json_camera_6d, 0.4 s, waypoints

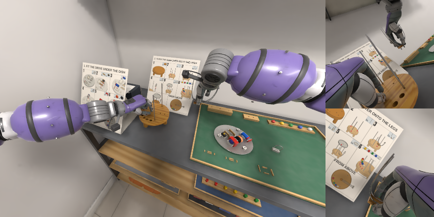R 167 -35 502, -2 75 66, 36 -61 71, 14, tips 15 33 124, 23 62 125, 6 63 124, -10 43 56. L -64 14 530, 45 40 80, -63 78 -4, 0, tips 15 -39 124, 16 -56 125, 6 -43 74, -10 -40 66. Base. Head 0 39. Camera 425, 0 -78 -63
{"right": {"position": [0.167, -0.035, 0.502], "rotation": [-0.933, -0.253, 0.256, 0.359, -0.611, 0.706], "gripper": 0.014, "thumb": [0.015, 0.033, 0.124], "index": [0.023, 0.062, 0.125], "middle": [0.006, 0.063, 0.124], "ring": [-0.010, 0.043, 0.056]}, "left": {"position": [-0.064, 0.014, 0.530], "rotation": [0.641, 0.485, -0.595, -0.625, 0.779, -0.037], "gripper": 0.000, "thumb": [0.015, -0.039, 0.124], "index": [0.016, -0.056, 0.125], "middle": [0.006, -0.043, 0.074], "ring": [-0.010, -0.040, 0.066]}, "base": [0.000, 0.000, 0.000], "head": [-0.001, 0.681]}

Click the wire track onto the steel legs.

{"right": {"position": [0.038, -0.021, 0.506], "rotation": [-0.939, -0.242, 0.244, 0.343, -0.627, 0.699], "gripper": 0.000, "thumb": [0.016, 0.042, 0.122], "index": [0.022, 0.056, 0.124], "middle": [0.006, 0.061, 0.123], "ring": [-0.010, 0.042, 0.056]}, "left": {"position": [-0.065, 0.021, 0.536], "rotation": [0.643, 0.482, -0.595, -0.628, 0.777, -0.048], "gripper": 0.016, "thumb": [0.013, -0.019, 0.127], "index": [0.016, -0.056, 0.125], "middle": [0.006, -0.044, 0.074], "ring": [-0.010, -0.040, 0.066]}, "base": [0.000, 0.000, 0.000], "head": [0.001, 0.681]}
